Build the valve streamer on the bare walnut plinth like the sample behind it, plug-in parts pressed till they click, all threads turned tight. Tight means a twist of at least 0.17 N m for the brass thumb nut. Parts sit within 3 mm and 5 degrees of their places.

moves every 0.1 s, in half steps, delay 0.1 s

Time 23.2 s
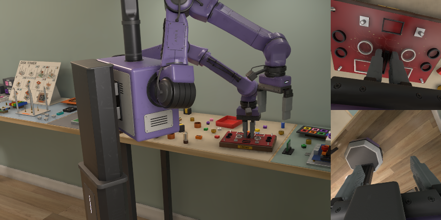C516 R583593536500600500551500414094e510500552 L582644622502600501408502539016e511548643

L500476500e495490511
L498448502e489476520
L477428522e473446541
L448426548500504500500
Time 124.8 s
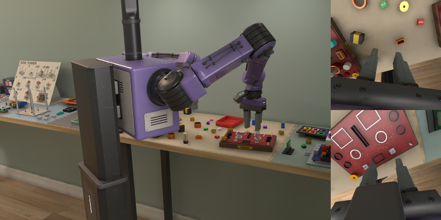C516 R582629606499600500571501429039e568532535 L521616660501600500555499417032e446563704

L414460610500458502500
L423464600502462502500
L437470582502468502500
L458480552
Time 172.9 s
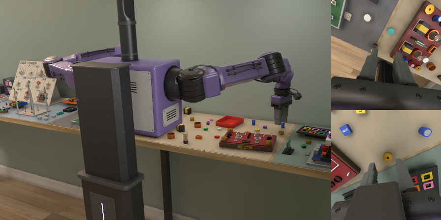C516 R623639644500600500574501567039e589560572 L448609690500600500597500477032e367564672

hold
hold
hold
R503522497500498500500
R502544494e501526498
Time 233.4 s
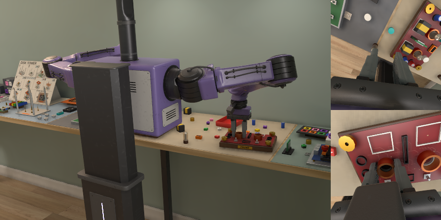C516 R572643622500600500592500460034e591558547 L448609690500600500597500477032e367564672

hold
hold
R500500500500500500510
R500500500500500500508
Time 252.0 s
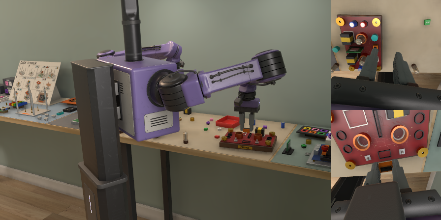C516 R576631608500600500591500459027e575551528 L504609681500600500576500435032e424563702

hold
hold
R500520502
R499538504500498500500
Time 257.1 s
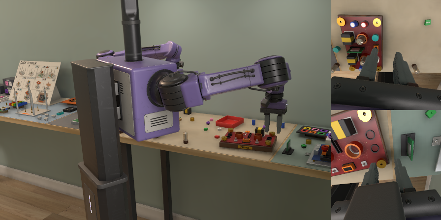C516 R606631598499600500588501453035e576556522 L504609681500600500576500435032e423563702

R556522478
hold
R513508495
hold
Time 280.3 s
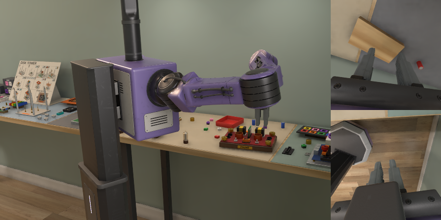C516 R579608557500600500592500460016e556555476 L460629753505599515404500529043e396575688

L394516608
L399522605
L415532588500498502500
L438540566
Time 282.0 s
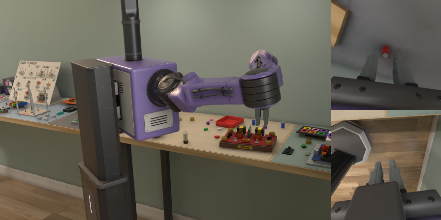C516 R579608557500600500592500460016e556555476 L438645777504599514404500528031e405572694

hold
hold
L500502500
hold
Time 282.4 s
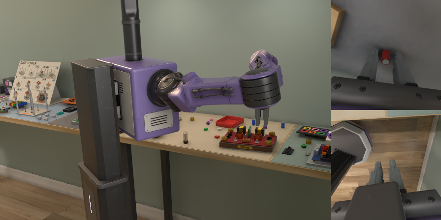C516 R579608557500600500592500460016e556555476 L438648777504599514404500527031e406571695

hold
L500500500502500500469
hold
hold
L502498500500500500500
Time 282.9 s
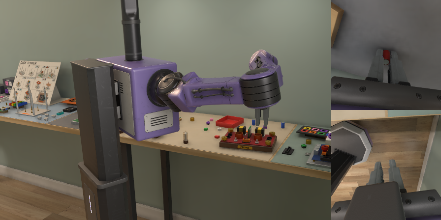C516 R579608557500600500592500460016e556555476 L438648778504599515404500527015e405572695

L502492500
L502470498
L510444490
L530424466500506500500
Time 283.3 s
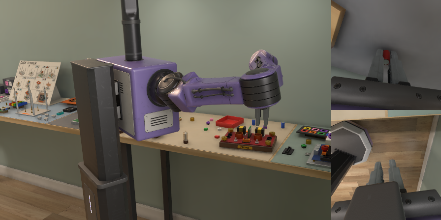C516 R579608557500600500592500460016e556555476 L439645777504599515404500528014e404572694

L552418440500510500500
L578430417500516500500
L592446400500518502500
L602464390498520502500
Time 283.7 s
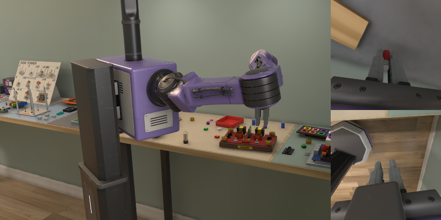C516 R579608557500600500592500460016e556555476 L448634767505599515406500533014e399574690

L608478385498522502500
L608486383498522500500
L608490381498522500500
L609492379498522500500
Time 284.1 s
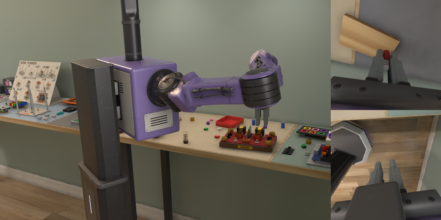C516 R579608557500600500592500460016e556555476 L464631750506599514410499543014e397575688

L609494379498522500500
L611494379498522500500
L611494379498522500500
L611494379498522500500
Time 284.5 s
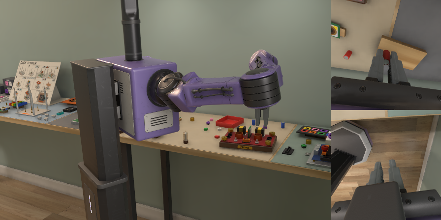C516 R579608557500600500592500460016e556555476 L480630733508599513415499553014e400573691

L608494381498522500500
L608492381498522500500
L606492380498522500500
L606492380498522500500
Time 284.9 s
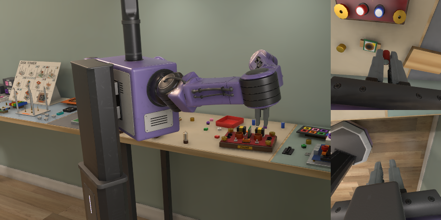C516 R579608557500600500592500460016e556555476 L497629715509599512422499562014e409568697

L605492378500522500500
L603492377500522500500
L601492375500522500500
L598492374498522500500
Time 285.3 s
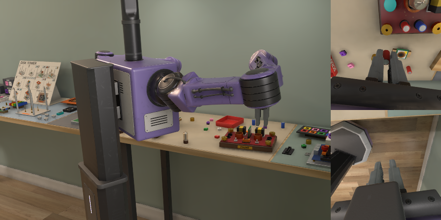C516 R579608557500600500592500460016e556555476 L513628697510599511429499571014e425562702

L596492372498522498500e625458511
L594490371498522498500e633464501
L593490369498522498500e637468491
L589490368498522500500e637472483
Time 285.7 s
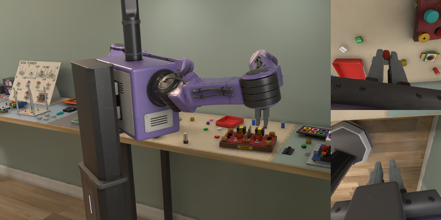C516 R579608557500600500592500460016e556555476 L527626678511599510438499578014e445555703

L589492366498522500500e637472473
L587492366498522500500e638474461
L588492364498522498500e636478450
L586492363500522498500e632484441
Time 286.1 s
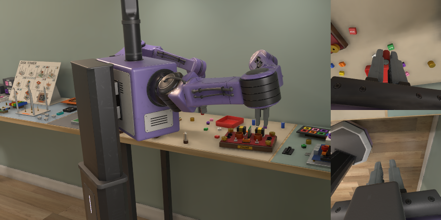C516 R579609557500600500592500460016e556555476 L540625658511599508447499585014e466551699

L586494363500522498500e628490432
L585502365500522498500e626500423
L584514369498520500500e619510418
L575538382498518500500e603526423
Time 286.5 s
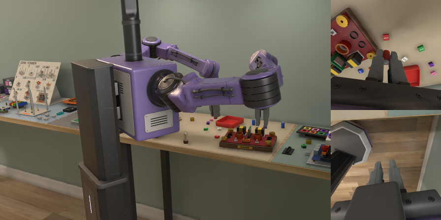C516 R579608557500600500592500460016e556555476 L552625638512599507457499590014e485550688

L563560399498516500500e587542429
L543572434
L524568464
L511550488
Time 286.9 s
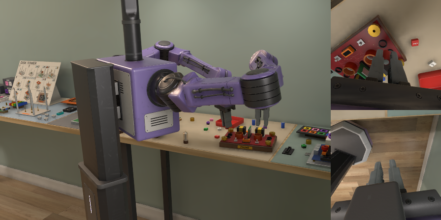C516 R579609557500600500592500460016e556555476 L560634625512599506463499593014e496556678

hold
hold
hold
hold
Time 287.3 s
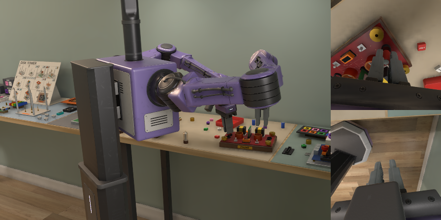C516 R579608557500600500592500460016e556555476 L561638625513599506463500593014e497558678

hold
L498502500
L496506499
L497508497
L497510497
L498510498
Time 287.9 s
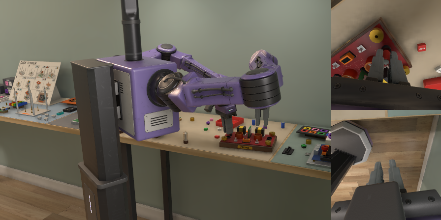C516 R579608557500600500592500460016e556555476 L560639624513599506463499593014e497558678

L500512500
L500512500
L500512500
L500512500
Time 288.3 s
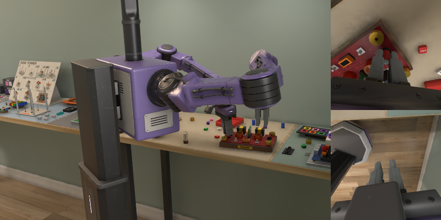C516 R579608557500600500592500460016e556555476 L560641624513599506463499593014e498559678

L500512500
L500516500e500512502
L500520500e502518500
L500526500
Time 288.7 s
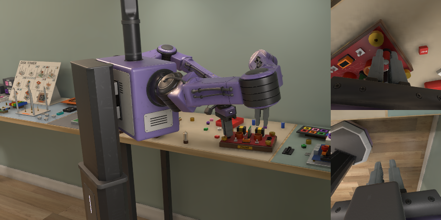C516 R578608557500600500592500460016e556555476 L560641624514599506463499593014e498559678

L500530500
L502502500500500500500
hold
hold
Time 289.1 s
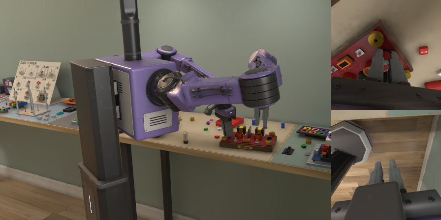C516 R578608557500600500592500460016e556555476 L560642624514599506463499593015e498559678

hold
hold
hold
L500496500
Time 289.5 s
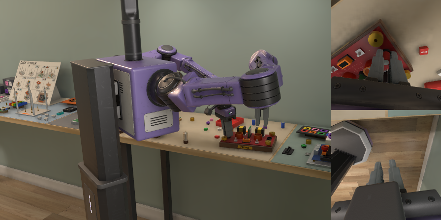C516 R579608557500600500592500460016e556555476 L560642624514599506463500593014e498559678

L500492500
hold
hold
hold
L500494500500500500500
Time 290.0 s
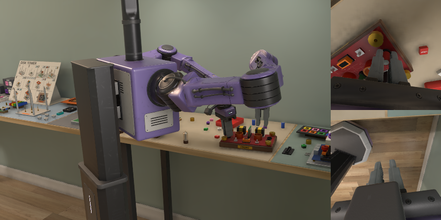C516 R579608557500600500592500460016e556555476 L560641624514599506463499593014e498559678

hold
hold
L498500500
hold
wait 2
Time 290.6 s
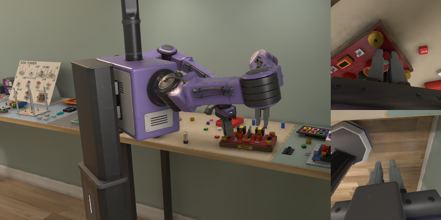C516 R579608557500600500592500460016e556555476 L560642624514599506463500593014e497559678

L500496500
L500496500500500500517
hold
hold
hold
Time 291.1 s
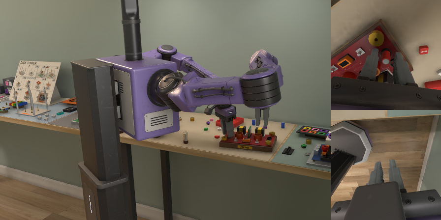C516 R579608557500600500592500460016e556555476 L561641624514599506463500593031e497559678

L498492500
L498466500
L497434505500500502500e489464506
L489408524500496502500e471452522
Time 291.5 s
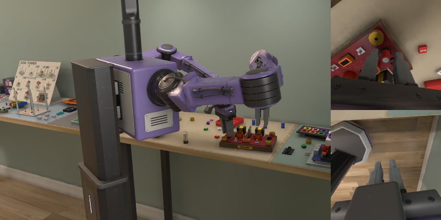C516 R579609557500600500592500460016e556555476 L560637624514599506463500593031e497556678

L476404552499492504500e453450537
L458426587499486504500e430460558
L446454615497482503500e410476572
L438484634497478505500e399494578
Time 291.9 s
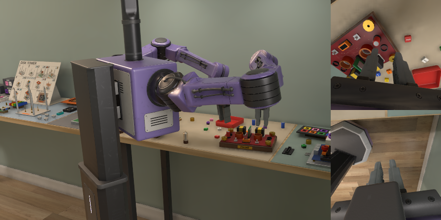C516 R579609557500600500592500460016e556555476 L556625634512599506458500591031e488550685

L433500643497476505500e393506575
L433510645497476505500e389510568
L431514646499476506500e389516559
L431516646499476506500e388518551
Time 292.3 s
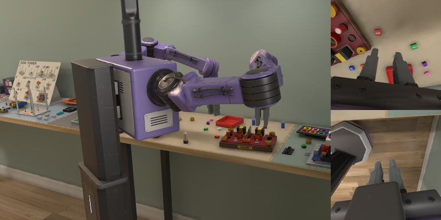C516 R579609557500600500592500460016e556555476 L546625656510599505448501585031e472551696

L431516646499476506500e390522543
L431514645497476505500e394522534
L433514645497476505500e398524527
L433514645497476505500e403524520
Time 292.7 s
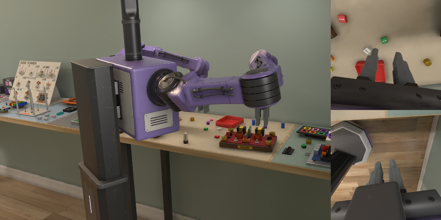C516 R579609557500600500592500460016e556555476 L536627677506600505437500578031e455554702

L433514645497476505500e413526513
L432514643497476505500
L432514643497476505500
L433514643497476503500
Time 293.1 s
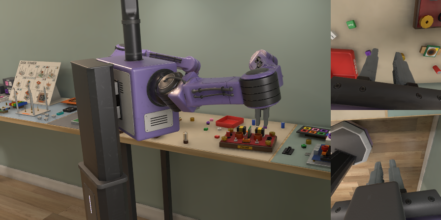C516 R579608557500600500592500460016e556555476 L526629699503600503428500570031e442558704

L433514643497476503500
L433514643497476503500
L434516641497478503500e467516499
L436520640497478503500e478518499
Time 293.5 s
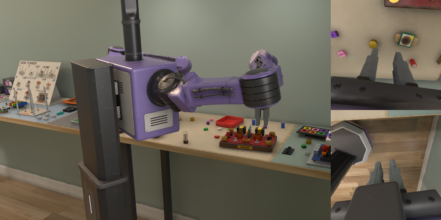C516 R579608557500600500592500460016e556555476 L516631721502600501420501560031e435560704

L441530626497480503500
L454540596498484502500
L469544565
L484534533500494500500
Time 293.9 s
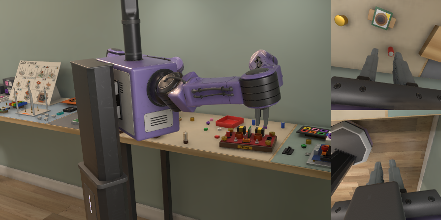C516 R579608557500600500592500460016e556555476 L509637737500600499415501553031e434563704

hold
hold
hold
hold
L500522500
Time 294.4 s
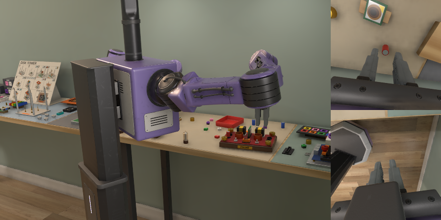C516 R579608557500600500592500460016e556555476 L508639739500600499414501552031e434563704

L502542500
L502558500502500500500
L503556503
L502542502
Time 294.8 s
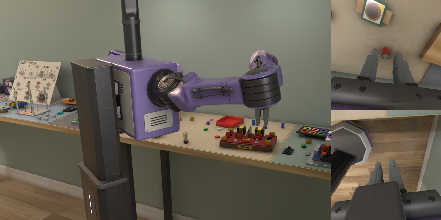C516 R579608557500600500592500460016e556555476 L508646739500600500414500552031e437564704

hold
L500508500500500500500
hold
hold
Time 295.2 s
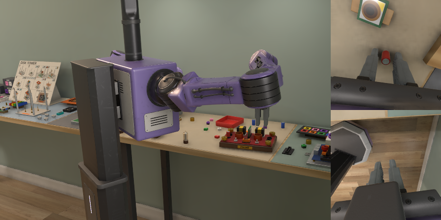C516 R579608557500600500592500460016e556555476 L508649739500600500414500552031e438565704

hold
L500500500500500500469
hold
hold
hold
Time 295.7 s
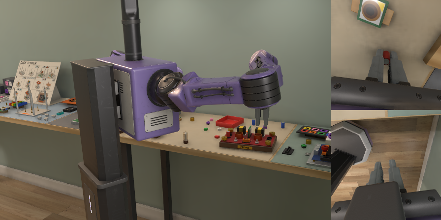C516 R579608557500600500592500460016e556555476 L508649739500600500414500552014e438565704

L500486498
L501460496
L511434480500494500500
L523416454500486500500e484482498
L538414422500478500500
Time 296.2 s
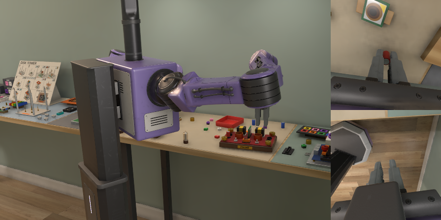C516 R579608557500600500592500460016e556555476 L509641737500600500413500550014e436563704

L549420398500472500500
L559432384500468500500
L562442377500466500500
L563450373498466502500
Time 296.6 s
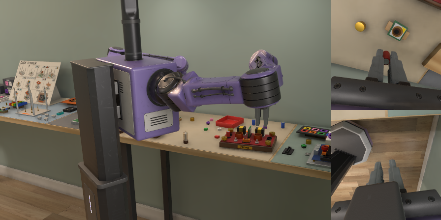C516 R579608557500600500592500460016e556555476 L517630721500600501407500536014e437559704

L563454371498464502500e546472498
L560464378498466500500e550476497
L552478395500470500500e546480496
L536494422500478500500e538486496
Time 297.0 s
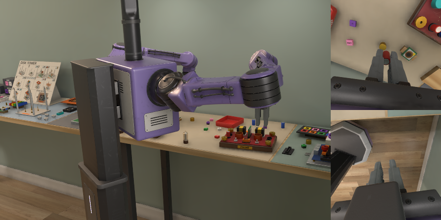C516 R579609557500600500592500460016e556555476 L527624703500600500402500519014e444555704

L523500454e523490497
Le511494498
hold
L500500498
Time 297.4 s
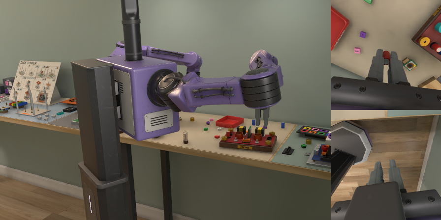C516 R579608557500600500592500460016e556555476 L529624697500600500401500513014e447554703

hold
hold
B500500497
B500500490
B500500478
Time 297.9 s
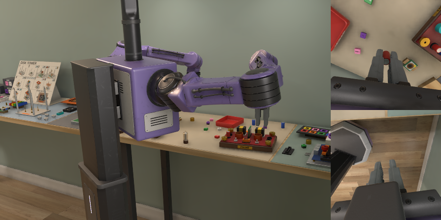C516 R579608556500600500591500459016e555555475 L530624697500600500401500514014e448553703

R500500498 B500500465
L503500496 B500500452
R501500496 B500500442
B500500434
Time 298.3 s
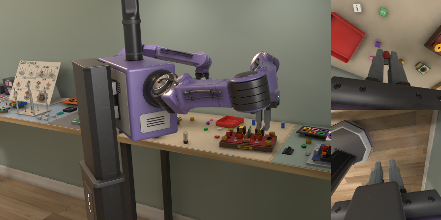C516 R576608542500600500586500449016e543555464 L545624687500600500403500526014e464553703

R498500498 B500500427
R498500498 L500498498 B500500421
B500500416
L502498498 B500500414
